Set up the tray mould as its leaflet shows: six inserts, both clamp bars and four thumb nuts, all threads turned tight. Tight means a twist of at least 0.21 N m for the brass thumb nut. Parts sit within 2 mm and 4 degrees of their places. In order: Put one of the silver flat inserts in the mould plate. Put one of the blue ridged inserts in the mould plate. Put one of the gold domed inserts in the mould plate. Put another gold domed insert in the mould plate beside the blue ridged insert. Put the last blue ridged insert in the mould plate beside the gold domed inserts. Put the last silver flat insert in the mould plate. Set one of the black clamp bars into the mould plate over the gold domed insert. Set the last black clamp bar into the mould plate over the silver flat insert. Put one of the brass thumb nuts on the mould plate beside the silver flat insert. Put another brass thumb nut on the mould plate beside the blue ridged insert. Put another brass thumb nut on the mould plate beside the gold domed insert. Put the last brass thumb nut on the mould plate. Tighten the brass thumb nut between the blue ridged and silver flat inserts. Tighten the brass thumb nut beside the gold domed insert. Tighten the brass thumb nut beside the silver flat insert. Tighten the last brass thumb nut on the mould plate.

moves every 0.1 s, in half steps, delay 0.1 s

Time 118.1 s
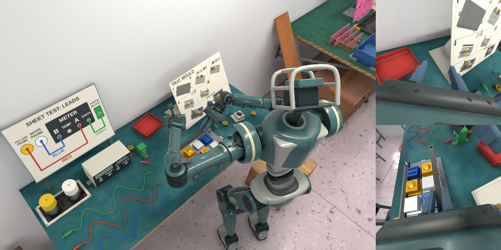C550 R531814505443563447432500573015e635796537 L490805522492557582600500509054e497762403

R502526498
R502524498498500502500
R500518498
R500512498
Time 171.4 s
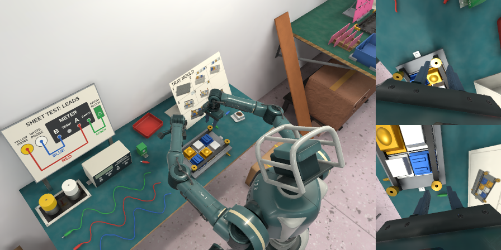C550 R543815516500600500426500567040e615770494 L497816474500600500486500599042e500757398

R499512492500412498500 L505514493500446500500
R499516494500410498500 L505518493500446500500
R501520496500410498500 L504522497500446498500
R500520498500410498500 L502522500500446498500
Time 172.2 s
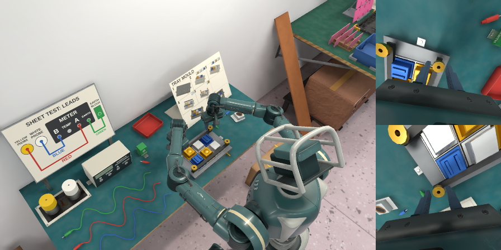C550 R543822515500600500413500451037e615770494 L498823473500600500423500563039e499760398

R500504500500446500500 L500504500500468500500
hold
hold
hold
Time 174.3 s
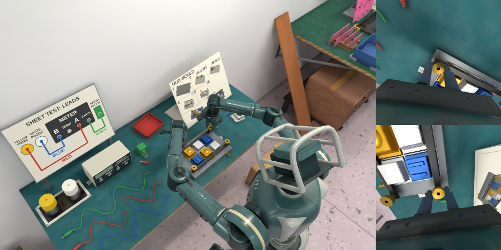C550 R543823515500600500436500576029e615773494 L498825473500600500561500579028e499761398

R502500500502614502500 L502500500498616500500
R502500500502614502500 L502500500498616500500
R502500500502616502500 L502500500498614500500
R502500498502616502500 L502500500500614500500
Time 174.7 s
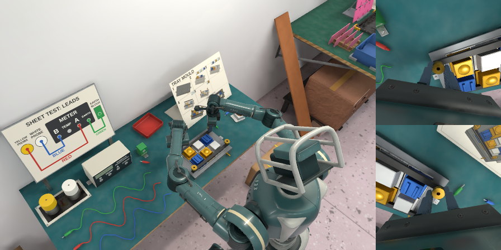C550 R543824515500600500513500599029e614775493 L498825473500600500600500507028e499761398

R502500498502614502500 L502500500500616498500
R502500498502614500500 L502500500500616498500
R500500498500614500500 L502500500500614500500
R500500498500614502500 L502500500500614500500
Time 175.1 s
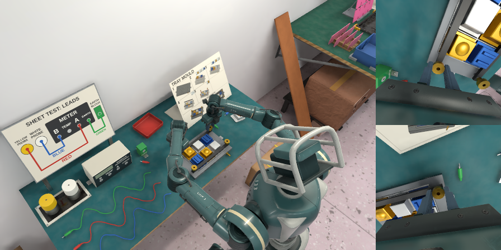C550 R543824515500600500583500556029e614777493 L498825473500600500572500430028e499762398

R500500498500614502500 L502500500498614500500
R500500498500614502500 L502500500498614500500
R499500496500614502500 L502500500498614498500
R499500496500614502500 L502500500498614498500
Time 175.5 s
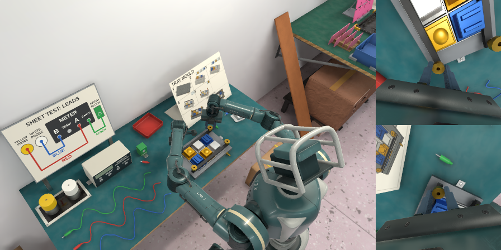C550 R543824515500600500597500476029e614779492 L498825473500600500497500400028e499762397

R497500496500614502500 L502500500500616500500
R497500496500614502500e496518491 L502500500500616500500
R497500496503606504500 L502500500500606500500
R497500496502568502500 L502500500500568500500
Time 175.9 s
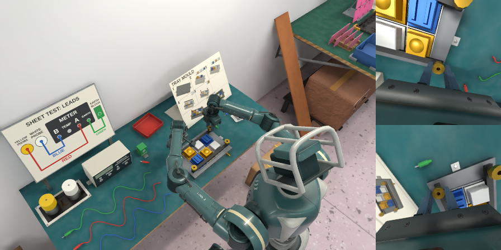C550 R543824515501600500547499412029e613782491 L498825473500600500423500436028e499762397

hold
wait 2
R500500500500500500500
hold
L502500502498500500500
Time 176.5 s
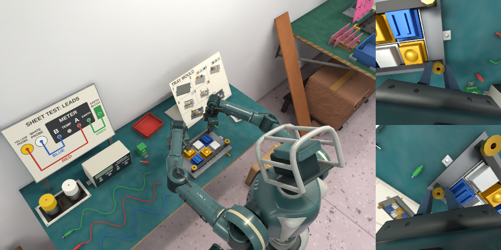C550 R543824515501600500518500402029e612783490 L498825473500600500408500461028e498762397

hold
R500500500500500500510 L502500500500500500510
R500500500500500500508
hold
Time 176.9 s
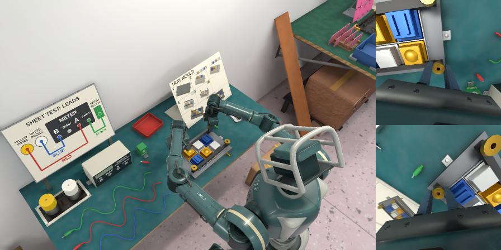C550 R543824515501600500518500402033e612783490 L498825473500600500407500462033e499762398

L498500500
R500500500500482500500 L498500500500482500500
R498500498498438500500 L498500500500440500500
R498498498498402500500 L498500500500402500500
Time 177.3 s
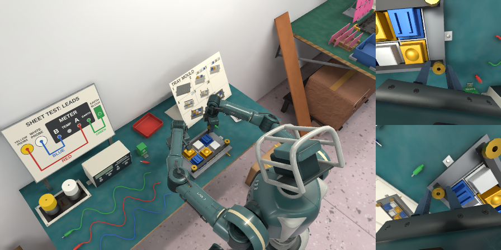C550 R543824515501600500528500404037e612783490 L498825473500600500412500453038e499762398

R498498500500390500500 L500500500500388500500
R500500502500388498500 L500500500500386500500
R500500500498386498500 L500500500500386500500
R500500500498386498500 L500500500500386500500
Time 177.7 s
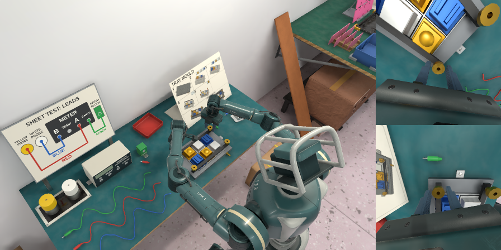C550 R543824515500600500589500454037e613780491 L498825473500600500474500404038e499762398

R500500500500386498500 L500500500502386502500
R500500500500386498500 L500500500502386502500
R500500500500388500500 L498500500500386500500
R502502502498388498500 L500500500500388500500
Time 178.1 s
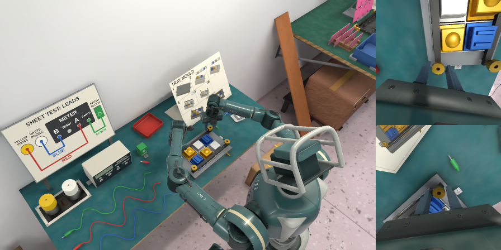C550 R543824515500600500594500535037e614777492 L498825473500600500554500416038e499762398

R502500502498386498500 L502500500500388500500
R500498500498386498500 L500500500500386500500
R500500500500388498500 L498500500500386500500
R500500500500388498500 L500500500500386502500
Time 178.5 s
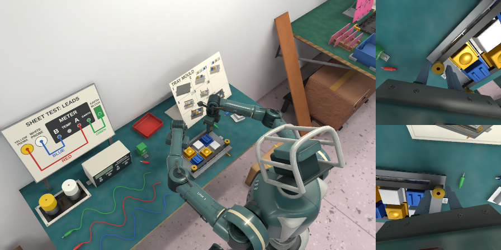C550 R543824515500600500538500593037e614775493 L498825473500600500598499483038e499762398

R500500500498386500500 L500500500500386502500
R500500500498386500500 L500500500502386500500
R500500500500388498500 L500500500502386500500
R500500500500386498500 L500500500500386500500
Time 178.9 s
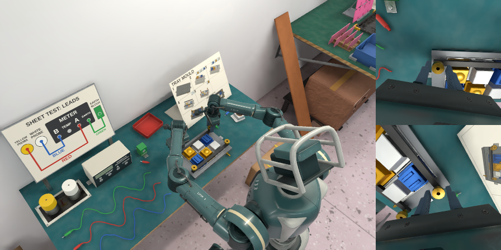C550 R543824515500600500457500590037e615773494 L498825473500600500579500561038e499762398

R500500500498386498500 L500500500500388500500
R500500502498386498500 L500500500500386500500
R500500502500388498500 L500500500500386500500
R500500500500388498500 L500500500500386500500
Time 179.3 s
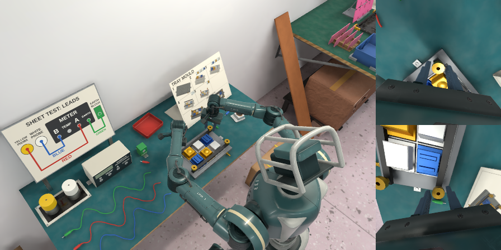C550 R543824515500600500404500529037e615772494 L498825473500600500508500600038e499762398

R500500500500386498500 L500500500500388500500
R500500500498386498500 L500500500500386500500
R500500500498386498500 L500500500500386500500
R500500500500404498500 L500500500500404500500
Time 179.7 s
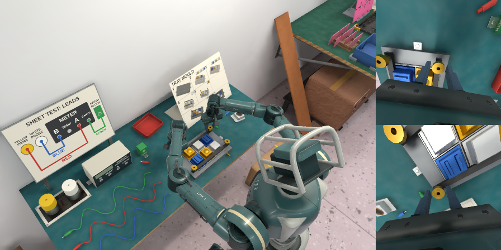C550 R543824515500600500414500449037e615770494 L498825473500600500431500573038e499762398

R500500500500446500500 L500500500500446500500
hold
hold
hold
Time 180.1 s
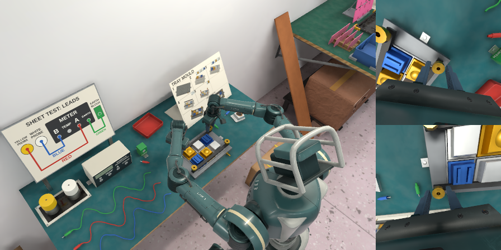C550 R543824515500600500436500423037e615769495 L498825473500600500411500546038e499762398

hold
hold
L502500500
L504500499
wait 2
R500500500500500500487 L500500500500500500487
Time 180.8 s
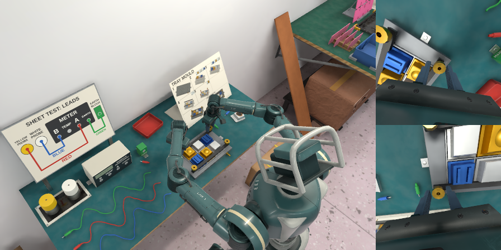C550 R543824515500600500436500423037e615769495 L498825473500600500411500546038e499762398

hold
L500500500
hold
R502498500500504500500 L504500497500502500500
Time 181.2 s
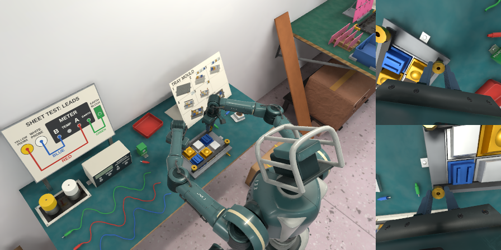C550 R543824515500600500436500423029e615769495 L498825473500600500411500546028e499762398

R502498500500538500494e500510498 L504500497498538500495
R502498500500582500500 L504500497498582500500
R500498500502608502500 L502500498498608500500
R500498500502612502500 L502500498500616498500
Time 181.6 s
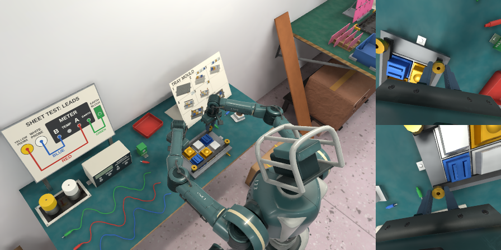C550 R543824515500600500417500445029e615771494 L498825473500600500427500568028e499762398

R500498500502614502500 L502500500500616498500
R500498500500614502500 L502500500498614500500
R500498498500614502500 L502500500500614500500
R500498498502614502500 L502500500500616500500
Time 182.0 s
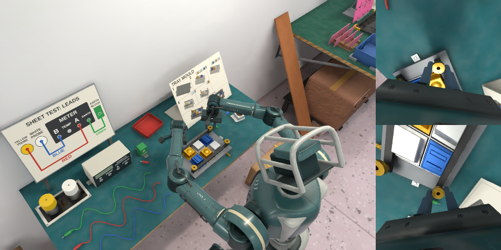C550 R543824515500600500403500524029e615772494 L498825473500600500502500600028e499762398

R500498498502614502500 L502500500500616500500
R498498498503616504500 L502500502500616500500
R498498498503614504500 L502500502500614500500
R498500498503614504500 L502500502500614500500
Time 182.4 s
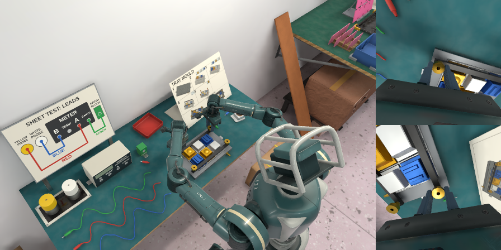C550 R543824515501600500453500588029e614774494 L498825472500600500576500565028e499762397

R498500498501614504500 L502500502500614498500
R498500500503614504500 L504500501500616498500
R498500500502614502500 L504500501500616498500
R498498500502614502500 L504500501500614498500
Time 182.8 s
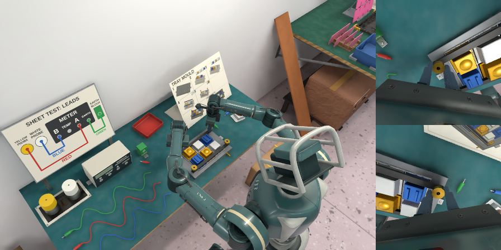C550 R543824515500600500534500594029e615775493 L498825472500600500599500487028e499762397

R498498500502614502500 L504500501500614498500
R498498500502614502500 L504500501500616498500
R498498500502616502500 L504500501500616498500
R498498500502616502500 L506500501498614498500
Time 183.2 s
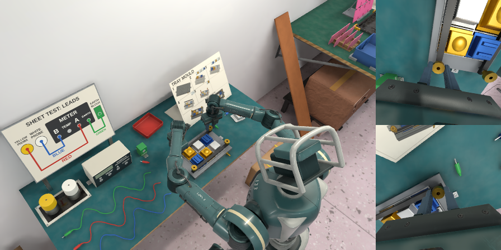C550 R543824515500600500593500538029e614777493 L498825473500600500557500418028e499763397

R498498500502614502500 L506500501498614498500
R498498500503614504500e497518494 L506500501498616498500
R498498500503614504500 L506500499500616498500
R498498498502614502500 L506500499500616498500
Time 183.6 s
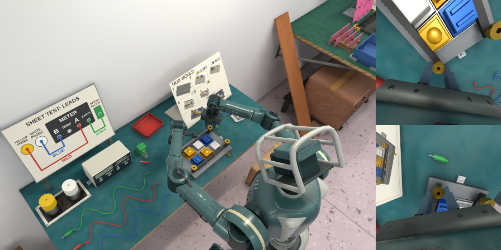C550 R543824515500600500590500456029e613780492 L498825473500600500477500403028e499763398

R498498498502614502500 L506500499498614498500
R498498498503612504500 L506500499498612498500
R498498498501578504500 L506500499498578498500
L506500499500534500500
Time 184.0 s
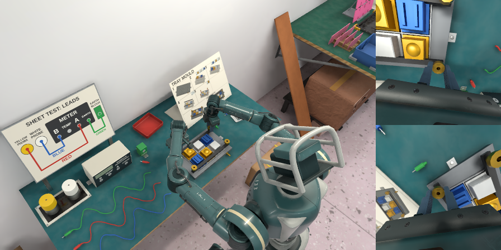C550 R543824515501600500528500404029e612783490 L498825473500600500413500451028e499763398

R498498498500506500500
hold
hold
L500500500500500500500
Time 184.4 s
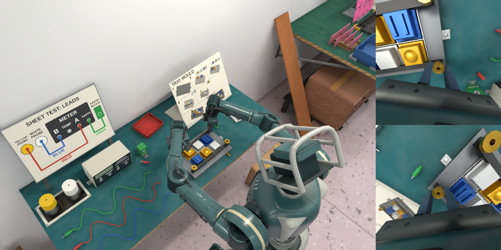C550 R543824515501600500514500401029e612783490 L498825473500600500406500465028e499763397

hold
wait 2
R500498498500498502510 L500500500500500500510
R500498498500498502508
hold
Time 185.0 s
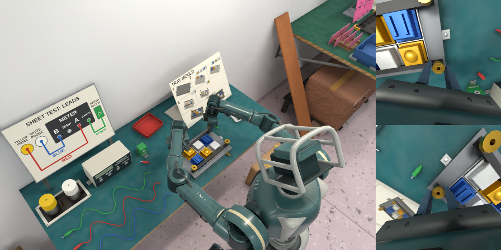C550 R543824515500600500514500401035e612783490 L498825473500600500406500465036e499763397

hold
L500500500500498500500
R500502500500472500500 L502500500500470500500
R500500500500426498500 L504500499500426498500
R500500502500396498500 L504500499500396500500
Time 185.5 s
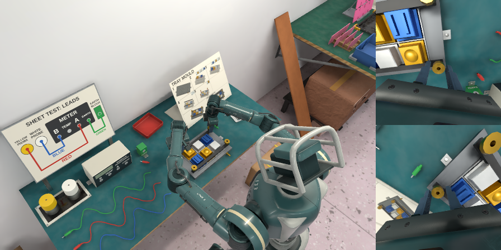C550 R543824515500600500522500402037e613783490 L498825473500600500409500458038e499763397

R500500502498388498500 L502500500500386500500
R502500500498386498500 L500500500500384500500
R500500500500386498500 L500500500500384500500
R500500500500384498500 L500500498500386500500
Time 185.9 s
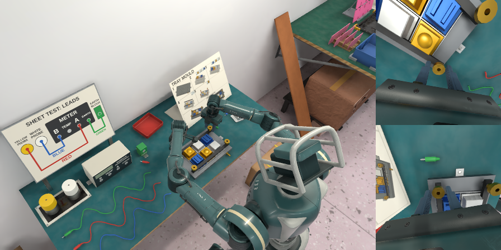C550 R543824515500600500585500447037e613780492 L498825473500600500467500406038e499763398

R500500500500384498500 L500500500502386500500
R500500500498386498500 L498500500502386500500
R500500500498386498500 L500500500500386500500
R502500502498386498500 L500500500500386500500
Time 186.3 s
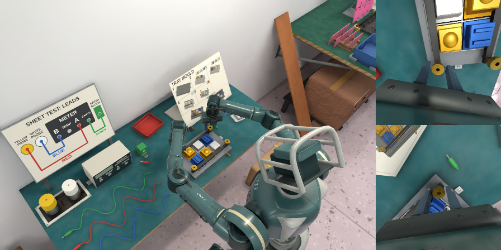C550 R543824514500600500596500528037e614777492 L498825473500600500548500412038e499763397

R500498502500386500500 L500500500500386500500
R500500500500386500500 L500500500500384500500
R500500500500386498500 L500500500500384500500
R500500500498386498500 L500500500500386502500
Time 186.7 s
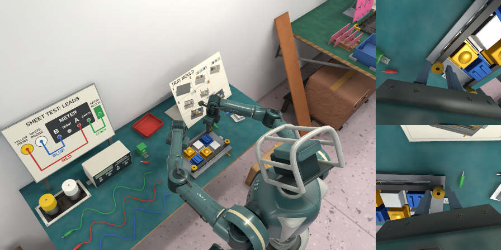C550 R543824515500600501544500590037e615775493 L498825473501600500597499477038e499763398

R500500500498386498500 L500500500500386502500
R500500500500386498500 L500498500500386500500
R500500500500386498500 L500500500500386500500
R500500500498384498500 L500500500500386500500
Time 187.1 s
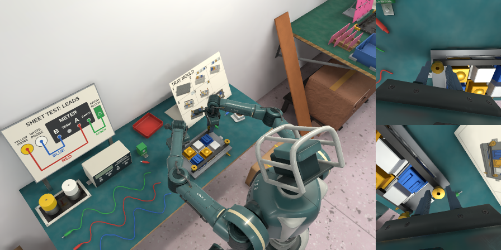C550 R543824515500600500463500593037e615773494 L498825473500600500582500557038e499763398

R500500502498386498500 L500500500500386500500
R500500502500386498500 L500500500500386500500
R500500500500386498500 L500500500500384502500
R500500500498386498500 L500500500500386502500
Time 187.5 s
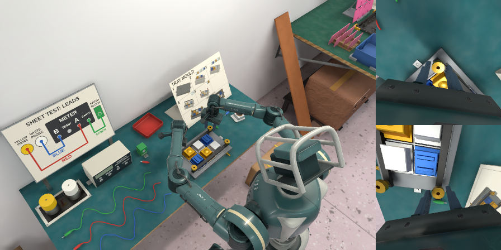C550 R543824515500600500406500534037e615771494 L498825473501600500513500599038e499763398

R500500500498386498500 L500500500500386500500
R500500500500386498500 L500500500502386500500
R500500500500386498500 L500500500500386500500
R500500500500414498500 L500500500500414500500
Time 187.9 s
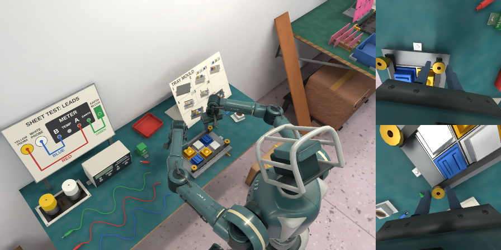C550 R543824515500600500412500453037e615770494 L498825473500600500435500576038e499763398

R502500500500460500500 L500500500500460500500
R500500500500490500500 L500500500500490500500
hold
R500500500500500500487 L500500500500500500487
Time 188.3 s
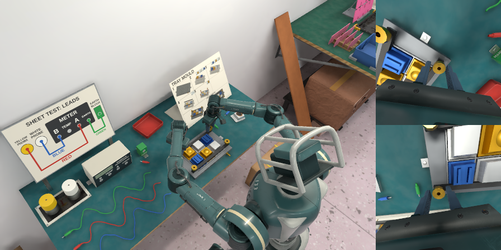C550 R543824515500600501436500423037e615769495 L498825473500600500411500546038e499764398

hold
R500500500
hold
hold
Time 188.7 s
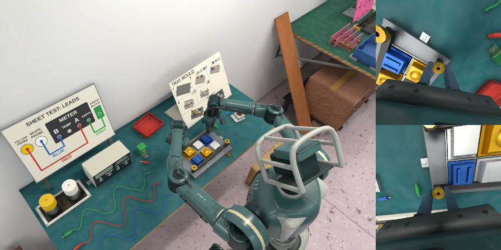C550 R543824515500600500436500423028e615769495 L498825473500600500411500545028e499764398

R500500500500530500495 L504500499500530500495
R500500500500574500500e499514496 L504500499500576500500
R500500500500604502500 L504500499498606498500
R500500500502612502500 L502500500498614498500
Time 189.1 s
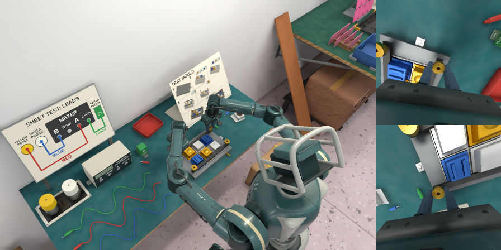C550 R543824515500600500414500450028e615770494 L498825473500600500432500573028e499763397

R500500500502614502500 L502500500500616500500
R500500500500614502500 L502500500500616500500
R500500500500616502500 L502500500500614500500
R500500500502614502500 L502500500500614500500
